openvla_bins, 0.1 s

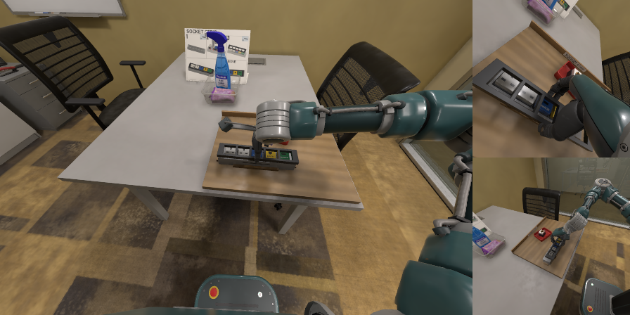R 71 -19 532, 0 66 75, 11 -75 66, 54, tips 15 14 125, 24 82 125, 6 82 125, -9 41 58, -21 40 53. Camera 492, 0 -65 -76

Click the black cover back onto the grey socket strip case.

129 126 133 129 128 128 103 128 128 128 128 128 128 128 128 128 127 129 127 128 128 128
